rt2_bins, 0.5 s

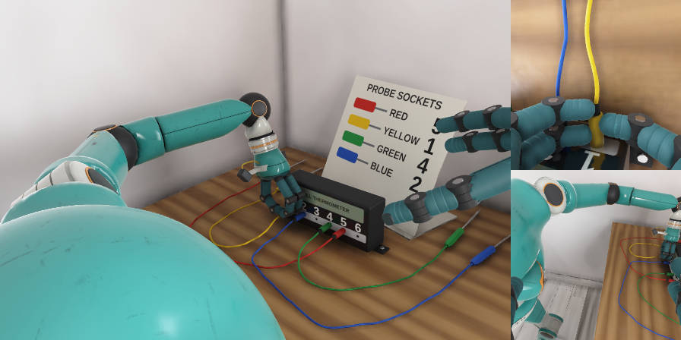R 332 -59 354, -25 87 -42, 94 32 13, 126, tips 0 -75 146, 12 74 147, -12 74 147. L 535 423 24, 5 -34 -94, -4 94 -34, 3, tips 0 11 129, 12 -9 130, -12 -10 130. Camera -27 -306 545, 51 76 -41, 81 -58 -6

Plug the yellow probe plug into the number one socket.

0 128 128 128 128 128 128 0 128 128 128 128 128 128 128 128 128 129 128 128 128 128 128 224 128 143 135 128 114 133 128 114 133
